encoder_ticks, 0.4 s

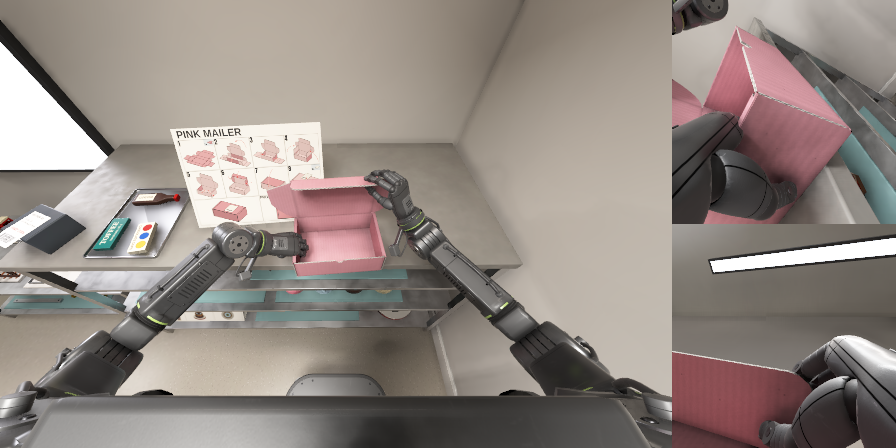R joints 20 35 -38 97 19 39 24, 531 -78 1097, 64 77 2, -4 0 100, 10, tips 14 27 103, 17 52 106, 1 49 104, -11 46 102, -23 48 92. L joints 17 40 -33 109 63 -58 -57, 463 122 882, 34 -5 -94, -10 99 -9, 4, tips 11 -42 102, 18 -58 104, 3 -59 104, -11 -60 102, -23 -61 92. Torso joints 789. Base. Head 0 52. Camera 126 -1 1452, 62 0 -78, 0 -100 0
2276,2447,1615,3152,2265,2497,2324,10,14,27,103,17,52,106,1,49,104,-11,46,102,-23,48,92,2238,2498,1669,3292,2766,1391,1404,4,11,-42,102,18,-58,104,3,-59,104,-11,-60,102,-23,-61,92,789,0,0,2048,2048,2636

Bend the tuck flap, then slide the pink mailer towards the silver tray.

2257,2486,1658,3286,2363,2230,2378,26,13,22,104,17,62,103,3,57,105,-11,57,103,-23,58,92,2230,2495,1665,3284,2760,1406,1388,0,18,-70,83,17,-44,100,4,-51,101,-10,-55,101,-23,-59,92,788,0,0,2048,2048,2636
